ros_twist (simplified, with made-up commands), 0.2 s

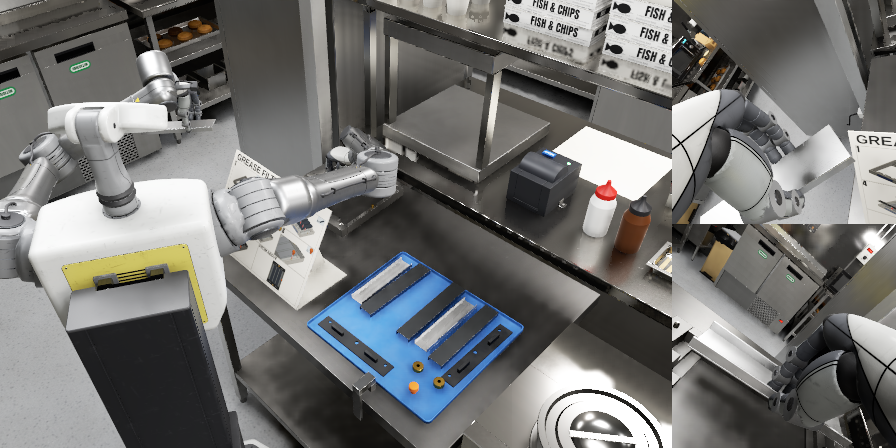R 724 -530 939, 26 11 -96, 82 50 28, 0, tips 18 44 133, 26 57 136, 7 58 135, -11 47 60. L 617 -122 1281, -1 0 -100, -95 31 1, 36, tips 14 -24 134, 26 -76 135, 7 -77 135, -11 -47 60. Base. Camera -872 -223 2113, 75 -14 -65, -22 -97 -5

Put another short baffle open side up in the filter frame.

right_twist: {linear: {x: 0.003, y: 0.008, z: -0.047}, angular: {x: 0.04, y: -0.01, z: 0.07}}
right_gripper: {position: 0.000}
right_thumb: {thumb_x: 0.000, thumb_y: 0.000, thumb_z: 0.000}
right_index: {index_x: 0.000, index_y: 0.000, index_z: 0.000}
right_middle: {middle_x: 0.000, middle_y: 0.000, middle_z: 0.000}
right_ring: {ring_x: 0.000, ring_y: 0.000, ring_z: 0.000}
left_twist: {linear: {x: 0.000, y: 0.000, z: 0.000}, angular: {x: 0.00, y: 0.00, z: 0.00}}
left_gripper: {position: 0.022}
left_thumb: {thumb_x: 0.000, thumb_y: 0.000, thumb_z: 0.000}
left_index: {index_x: 0.000, index_y: 0.000, index_z: 0.000}
left_middle: {middle_x: 0.000, middle_y: 0.000, middle_z: 0.000}
left_ring: {ring_x: 0.000, ring_y: 0.000, ring_z: 0.000}
cmd_vel: {linear: {x: 0.000, y: 0.000}, angular: {z: 0.00}}
